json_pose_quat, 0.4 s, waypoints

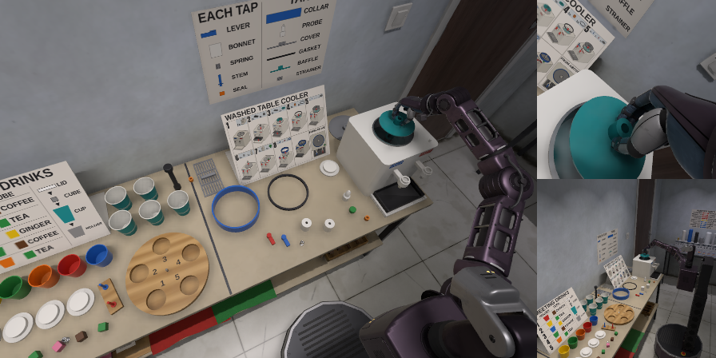R 612 -400 280, 7 1 -100, 100 0 7, 20, tips 12 21 105, 20 53 105, 5 54 105, -8 36 47, -18 35 42. Base. Camera 174 317 988, 48 -24 -85, -41 -91 2
{"arm": {"position": [0.612, -0.400, 0.280], "rotation": [0.018, 0.707, 0.707, 0.028], "gripper": 0.020, "thumb": [0.012, 0.021, 0.105], "index": [0.020, 0.053, 0.105], "middle": [0.005, 0.054, 0.105], "ring": [-0.008, 0.036, 0.047], "little": [-0.018, 0.035, 0.042]}, "base": [0.000, 0.000, 0.000]}

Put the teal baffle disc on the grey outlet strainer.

{"arm": {"position": [0.612, -0.401, 0.241], "gripper": 0.005, "thumb": [0.014, 0.034, 0.101], "index": [0.019, 0.045, 0.103], "middle": [0.005, 0.051, 0.104], "little": [-0.018, 0.034, 0.043]}}
